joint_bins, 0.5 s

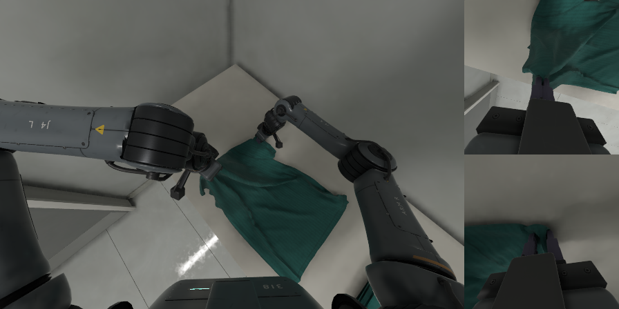R joints 65 25 -79 64 -71 -19 84, 584 -164 16, 11 9 -99, 62 -79 -1, 23. L joints 105 27 -89 130 -84 8 153, 352 62 282, 10 -9 -99, -66 -75 0, 3. Torso joints 444. Base. Camera 216 -2 751, 36 -1 -93, -3 -100 0

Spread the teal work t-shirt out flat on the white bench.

128 128 128 129 129 126 129 38 128 128 128 128 128 128 128 4 128 128 128 128
